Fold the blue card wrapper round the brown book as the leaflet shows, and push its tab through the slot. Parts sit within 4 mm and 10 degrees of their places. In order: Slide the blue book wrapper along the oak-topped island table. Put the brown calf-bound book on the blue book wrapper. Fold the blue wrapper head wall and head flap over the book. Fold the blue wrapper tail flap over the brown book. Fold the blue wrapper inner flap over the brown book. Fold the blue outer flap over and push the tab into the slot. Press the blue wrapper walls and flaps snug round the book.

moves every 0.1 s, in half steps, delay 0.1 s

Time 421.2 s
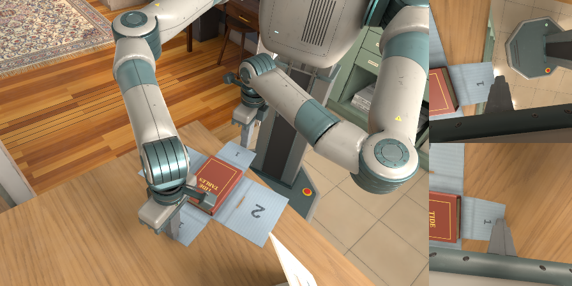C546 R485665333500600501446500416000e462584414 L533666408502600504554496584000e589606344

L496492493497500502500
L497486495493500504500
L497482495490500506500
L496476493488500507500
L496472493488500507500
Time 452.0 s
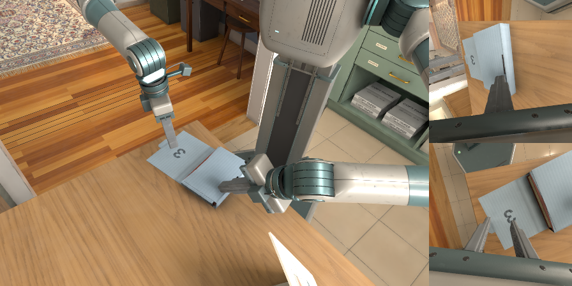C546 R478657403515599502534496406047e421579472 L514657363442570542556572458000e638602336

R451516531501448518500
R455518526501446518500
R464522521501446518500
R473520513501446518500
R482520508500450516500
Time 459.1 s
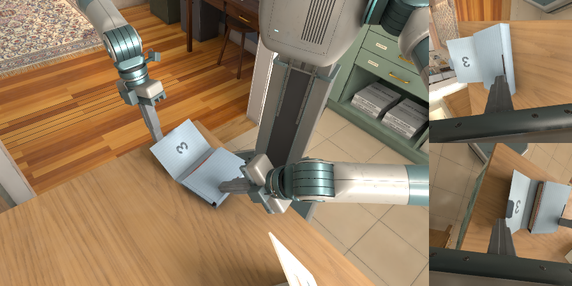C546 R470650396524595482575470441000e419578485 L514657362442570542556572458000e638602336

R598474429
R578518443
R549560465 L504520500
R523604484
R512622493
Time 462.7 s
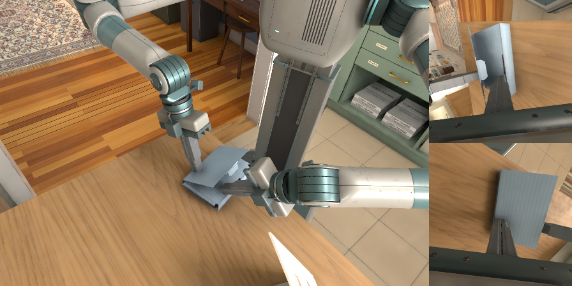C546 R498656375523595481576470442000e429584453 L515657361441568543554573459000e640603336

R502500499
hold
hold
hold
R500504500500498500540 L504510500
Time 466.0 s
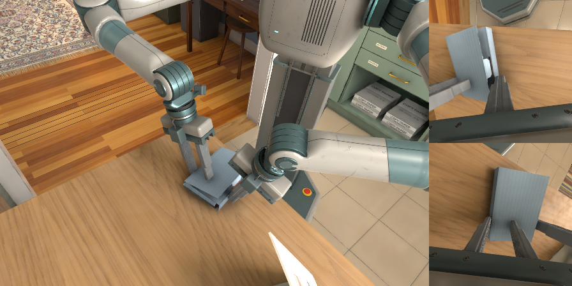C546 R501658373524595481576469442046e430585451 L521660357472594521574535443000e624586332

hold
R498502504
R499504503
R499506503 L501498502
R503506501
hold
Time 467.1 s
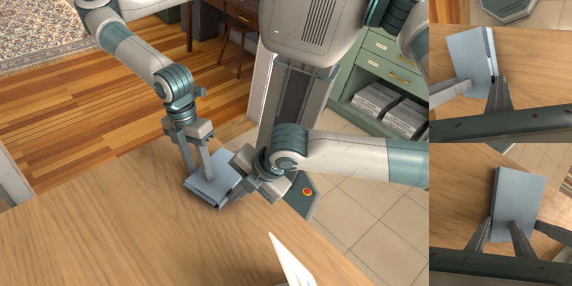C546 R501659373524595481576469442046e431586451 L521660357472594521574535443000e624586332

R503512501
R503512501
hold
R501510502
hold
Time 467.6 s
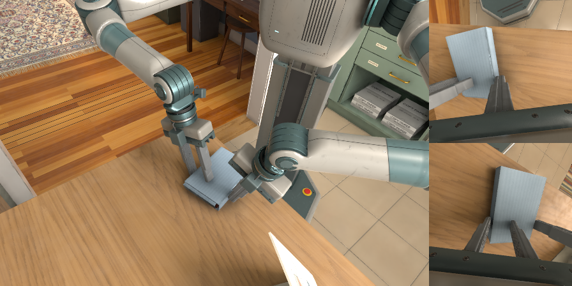C546 R501660373525595481576469443046e431587451 L521660357472594521574535443000e624586332

hold
R501508502 L497498488499500498500
R501506502 L491498473498500497500
L467498443497500495500
L443498422
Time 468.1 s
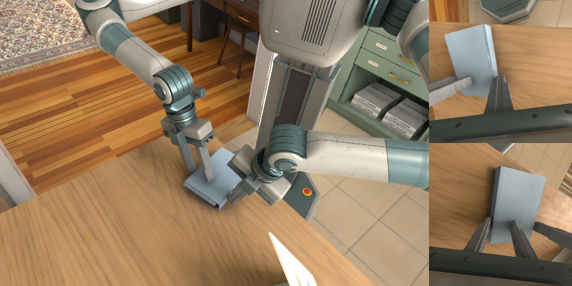C546 R501660373525595481576468443046e431587451 L520660355473594521574534443000e623586332

L427500434501500502500
L423502464504500507500
L435504496508500514500
L448504519510500517500
L466504529509498516500
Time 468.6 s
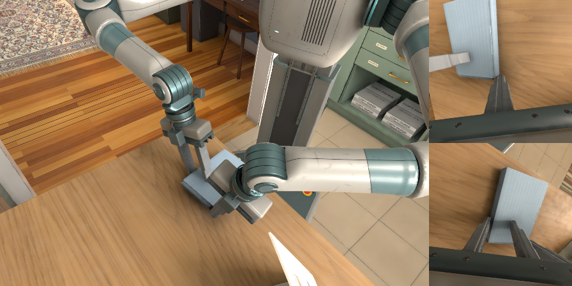C546 R500660373525595481575469442048e430587451 L509660346471593523574537443000e613587333

R507506500500498500507 L481502534
L492502537504500507500
L499502538
hold
hold
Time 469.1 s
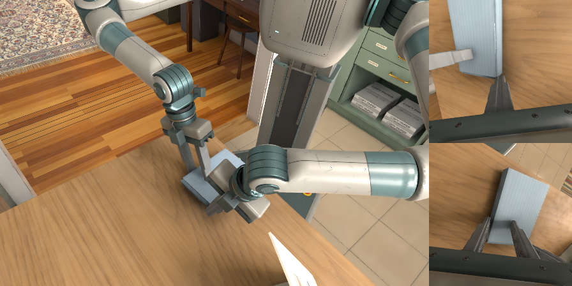C546 R500660374524595483575470442048e430586451 L507660347466591524572541445000e614590333

R507494492 L493500523
R505480493 L491494512505502501500
R498460497 L503472501500502493500
R493444500 L519446489492500486500
R491442505 L543434494487500482500
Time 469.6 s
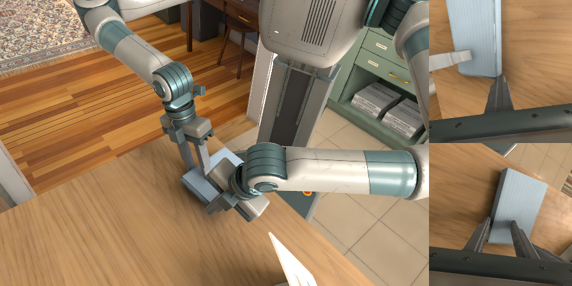C546 R500658374524596483575471441047e430585451 L507659347468592524573539444000e614589333

R490454511 L563438500486500480500
R489466513 L575448509487500482500
R490474511 L574458512490500483500e528450493
R491482508 L557470511493500488500
hold
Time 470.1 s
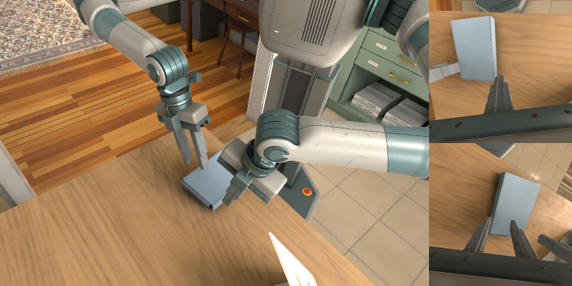C546 R497650375525595481576469442045e428581454 L518649348479597515577526441000e616578331

hold
hold
hold
hold
R497500495507502500460 L512498516499502498500
R493500488513502499460 L524498533499504498500
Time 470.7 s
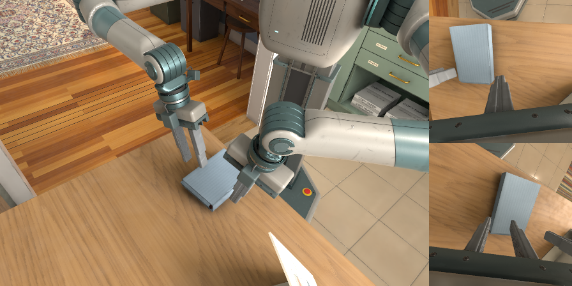C546 R497649376525595481576469442045e428580455 L521647348481597514577524441000e618575331

R489502474520504498460 L535500556497506499500
R485504462522504499487 L543502574497506499500
R486506452522504499500 L543504593498506497500
R486508448522504499500 L540506604498506497500
R488510444522504499500 L535510612498506497500
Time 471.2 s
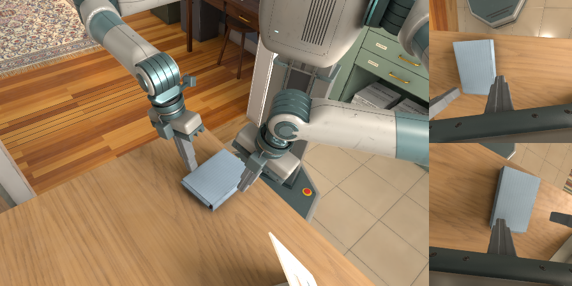C546 R494650371525596492574475437000e431580448 L527648358482598513576522438000e621575331

R488512444522504499500 L530512615498506497500e478508501
R491516445522504499500 L524518616499506498500e461508504
R492520447521504500500e559506426 L518522614501508497500e452514505
R496524454521504500500 L509530603501508497500
R497524463521504500500 L505534588500508496500
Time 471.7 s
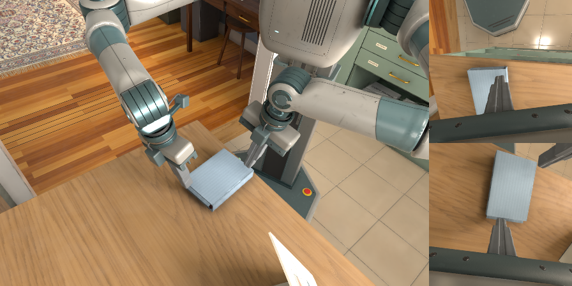C546 R492653360527596506572484433000e441581434 L532651379485598512573520435000e617576331

R500524477521504500500 L501536564498506497500
R504524491520504498500 L495536542498506497500
R504528500 L493538523
R507532508509502499500 L491540505
R511528510 L491532496
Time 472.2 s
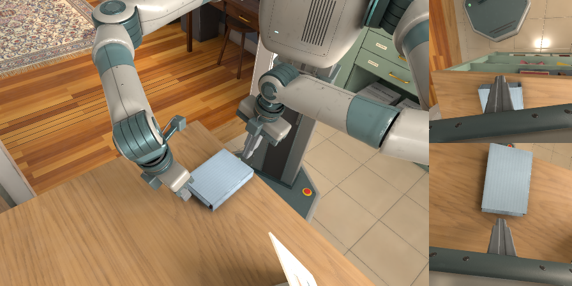C546 R492658355529594518570493429000e450583424 L532657391488598512571517432000e608581333

R513518514 L489520490
R514506515 L490508492
R515502517
R515498517
R514498515
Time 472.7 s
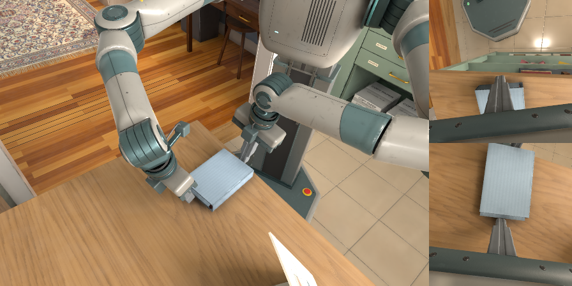C546 R494662357529594520570494429000e450585424 L530662389488599512571517431000e607584333

R512498512
R509498511
R507498508
hold
hold
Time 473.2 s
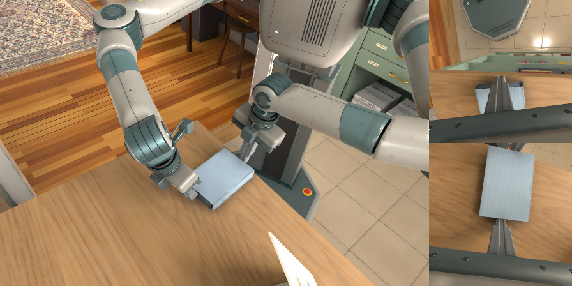C546 R495662359528594520570494429000e449585426 L530662389488599512571517431000e607584333

hold
hold
hold
R503498505
R506500506
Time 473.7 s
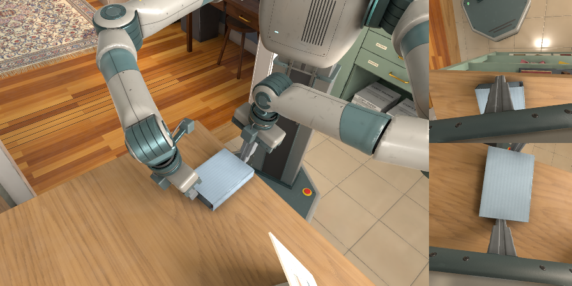C546 R496662359528594520570494429000e449585426 L530662389488599512571517431000e607584333

R507500508
hold
R503498505
R502498503
R500498500
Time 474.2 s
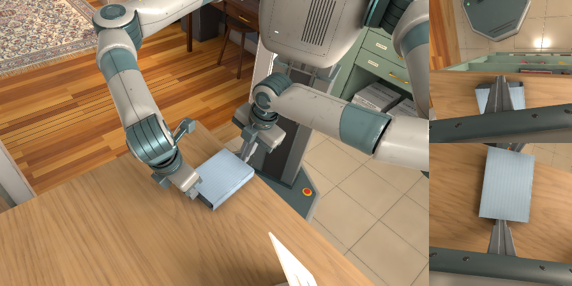C546 R496662359528594519570494429000e449585426 L530662389488599513571517431000e607584333

R499498498
R498500497
R496498498
R496498498
R496498498
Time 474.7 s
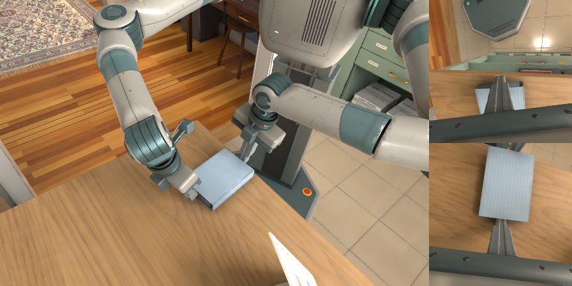C546 R495662359529594520570494429000e449585425 L530662389488599512571517431000e607584333

R496498498
R496498498
R495498496
R495498496
R494498494
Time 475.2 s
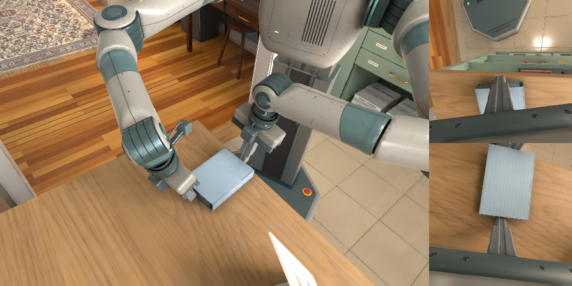C546 R495662358529594520570494429000e450585425 L530662389488599512571517431000e607584333

R494498494
R495498496
R496498498
hold
hold
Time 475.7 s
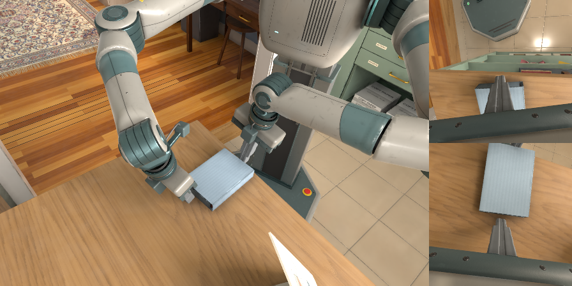C546 R493662356529594520570494429000e450585424 L530662389488599512571517431000e607584333

hold
R497486499 L506490506
R493470500 L511476507
R483444510 L525450499
R473428525 L536432490
R476438526 L532438488
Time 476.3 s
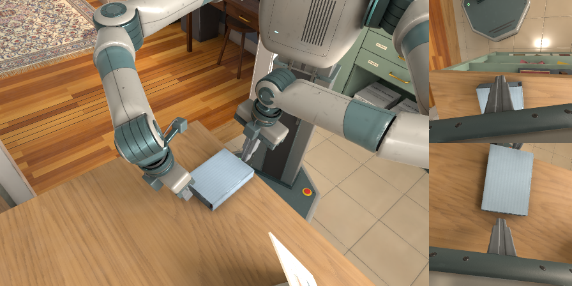C546 R492657357529594520570494429000e450584424 L532658389488599512571517431000e608583333

R483460519
R493482508
hold
hold
hold
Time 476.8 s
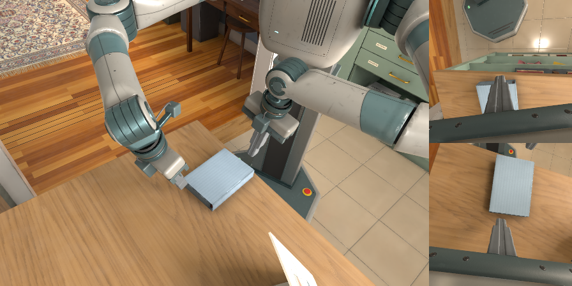C546 R489651359529594520570494429000e446580428 L535652388488598512571517431000e612578332

hold
hold
R500498504
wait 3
R497484523492500507540 L506488487500500500540
R492470546484500512540 L511478468497500499540
R485448578478500518540 L520462442496500498540
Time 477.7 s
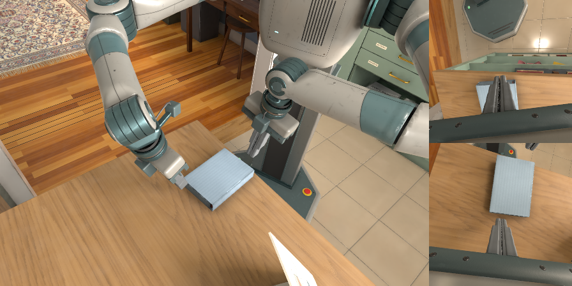C546 R489651360528594520570494429015e445579428 L535651387488599512571517431018e613577331

R483434602474500520540e420444605 L526450425495500496540e552454493
R482428612474500520540e423442610 L528440409495500496540
R483432610474500520540e434444608 L530436401495500496540
R483442591476500519534 L531440403495500496530
R487454570478500518500 L528446414
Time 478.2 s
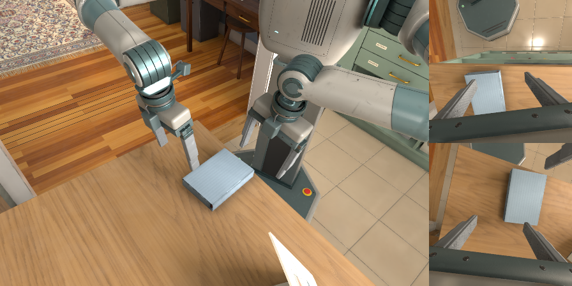C546 R486640377516599504571491430122e431569447 L539643373490599510571514431122e622569330

R491470544484500512500 L523456429495500496500
R496482525491500508500 L517466446
L513478467
hold
L504494495499500498500
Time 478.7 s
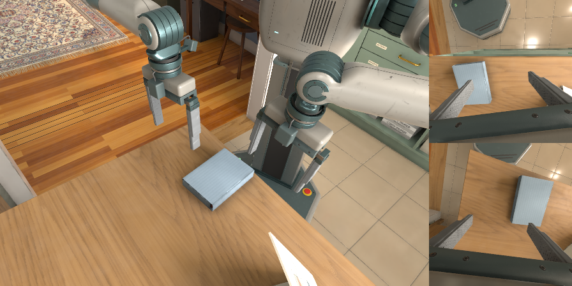C546 R484634385507599493572490431128e426565457 L543635360492599508571511431128e630564330

hold
hold
hold
hold
hold
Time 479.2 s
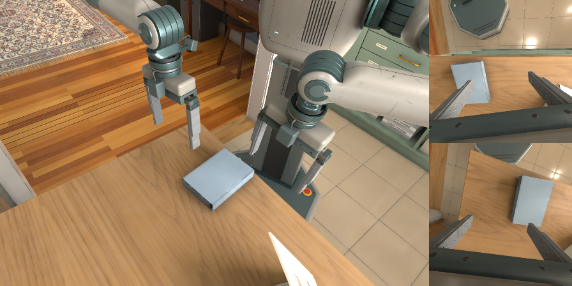C546 R484634386507599493572490431128e426564457 L544634359493599508571510431128e630564330

R502500499
hold
R500500500
hold
hold
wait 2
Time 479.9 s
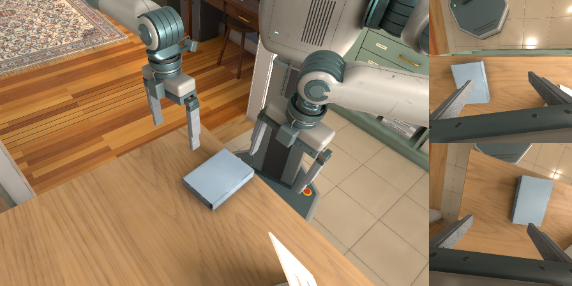C546 R484634385507599493572490431128e426565457 L544634359493599507571510431128e630564330

hold
hold
hold
hold
hold
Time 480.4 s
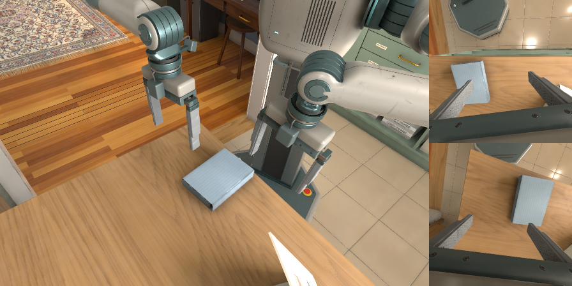C546 R484634385507599493572490431128e426565457 L544634359493599507571510431128e630564330

done
